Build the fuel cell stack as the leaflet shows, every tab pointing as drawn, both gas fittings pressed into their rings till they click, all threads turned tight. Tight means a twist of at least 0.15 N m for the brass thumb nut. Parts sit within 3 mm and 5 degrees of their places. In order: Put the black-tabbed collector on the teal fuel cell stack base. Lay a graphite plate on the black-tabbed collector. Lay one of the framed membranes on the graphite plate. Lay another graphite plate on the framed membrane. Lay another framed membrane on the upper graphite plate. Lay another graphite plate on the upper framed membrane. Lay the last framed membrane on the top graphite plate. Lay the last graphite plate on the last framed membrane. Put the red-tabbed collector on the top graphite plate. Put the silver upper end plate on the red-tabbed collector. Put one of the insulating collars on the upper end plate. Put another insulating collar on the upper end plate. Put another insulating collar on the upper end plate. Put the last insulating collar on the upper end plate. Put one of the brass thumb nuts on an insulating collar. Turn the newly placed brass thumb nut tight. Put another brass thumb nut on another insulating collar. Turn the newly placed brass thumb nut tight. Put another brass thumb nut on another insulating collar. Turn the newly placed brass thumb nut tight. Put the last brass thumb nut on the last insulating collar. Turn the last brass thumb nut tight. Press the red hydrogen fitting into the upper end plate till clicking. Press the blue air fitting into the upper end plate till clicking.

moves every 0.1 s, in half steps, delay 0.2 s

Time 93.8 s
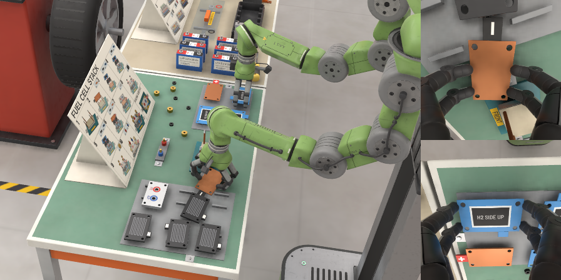C543 R545818657500600500484500401092t518446647i518554647m482554647r482446647e612754618 L516822553493600506412491547049t519533634i518468632m482468633r482532633e592759519

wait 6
L502498498
hold
hold
hold
Lr500495498
hold
hold
hold
Lt500496498i500506497m500505497r500494497
hold
L502498498
hold
Lt500495498i500508497m500507497r500492497
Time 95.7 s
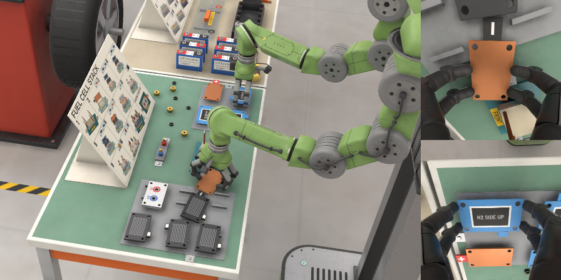C543 R545818657500600500484500401092t518446647i518554647m482554647r482446647e612754618 L516822553493600506412491547049t519533634i518468632m482468632r482532632e592759519

hold
Lt500494498i500510496m500509497r500490496
L502496498
L502494498t500493498i500512496m500511497r500488496
L502492498t500492497i500513495m500512496r500487495
L502490498
L502488498t500491497i500515495m500514495r500485494
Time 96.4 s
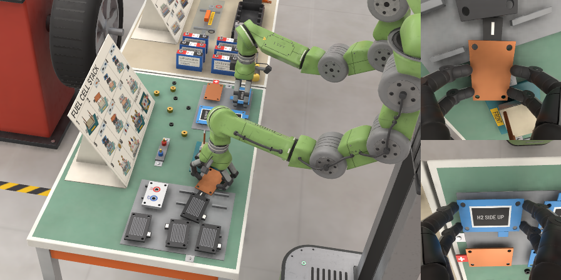C543 R545818657500600500484500401092t518446647i518554647m482554647r482446647e612754618 L516822553493600506412491547049t519533633i518468632m482468632r482532632e592759518

L501486496
L503484495t500489497i500517494m500516495r500483494
L503482495t500489496m500517494r500482493
L504486497t500488496i500518493
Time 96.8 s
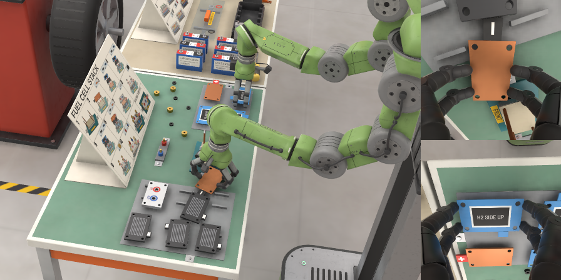C543 R545818657500600500484500401092t518446647i518554647m482554647r482446647e612754618 L516820553493600506412491547049t519533633i518468632m482468632r482532632e592759518

L504490497
hold
hold
hold
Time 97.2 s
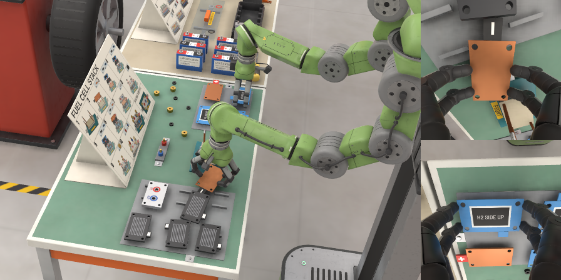C543 R545818657500600500484500401092t518446647i518554647m482554647r482446647e612754618 L517818552493600506412491547049t519533634i518468632m482468632r482532632e592759518

L500502500
L502506502
L502508502
L503506504
L502496502
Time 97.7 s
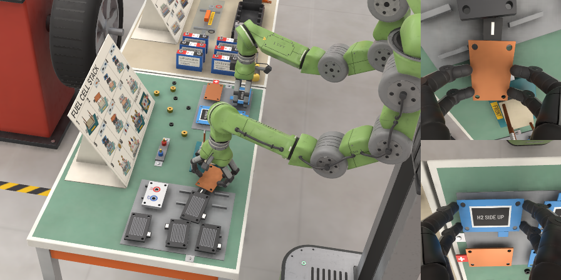C543 R545818657500600500484500401092t518446647i518554647m482554647r482446647e612754618 L517819553493600506412491547049t519533634i518468632m482468632r482532632e592759518

L502486500498500498500
L502476498
L502472498498500498500
L502468498500500498500
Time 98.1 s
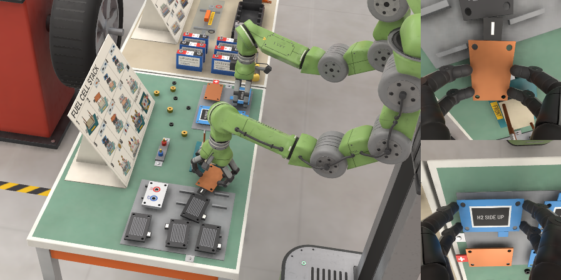C543 R545818657500600500484500401092t518446647i518554647m482554647r482446647e612754618 L517818553494600505412492547049t519533634i518468632m482468632r482532632e591758519

L502466498497500496500
L500448498497500496500
L500430502497500496500
L504424516497494496500
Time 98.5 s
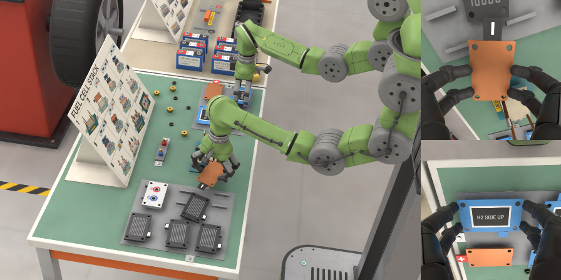C543 R545818657500600500484500401092t518446647i518554647m482554647r482446647e612754618 L517811553495600504412494547049t519533634i518468632m482468632r482532632e590756519

L509434533497488496500
L513458563497478496500
L514480587499470496500
L515494595499468496500
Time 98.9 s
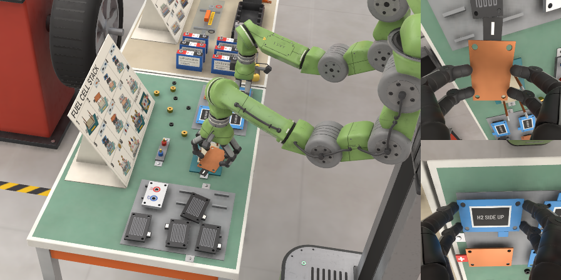C543 R545818656500600500484500401092t518446647i518554647m482554647r482446647e612754618 L518797560497600502408497540049t519533634i518468632m482468632r482532632e587750523

L516496585499470496500
L512496561500476498500
L509496537500484498500
L506498515
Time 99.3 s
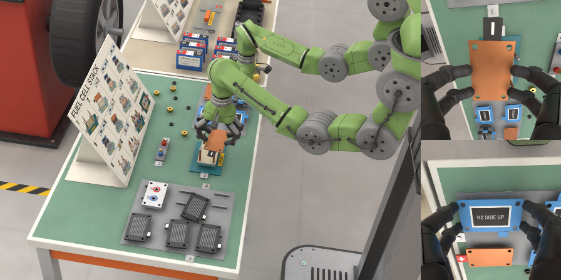C543 R545818657500600500484500401092t518446647i518554647m482554647r482446647e612754618 L520797576500600501402500522049t519533634i518468632m482468632r482532632e583748532

hold
hold
hold
hold
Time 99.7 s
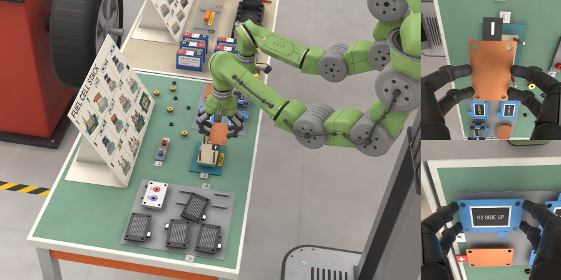C543 R545818657500600500484500401092t518446647i518554647m482554647r482446647e612754618 L521797579500600500401500517049t519533634i518468632m482468632r482532632e582748534

hold
L494504499
L484510500498500502500
L474518500
L472522500
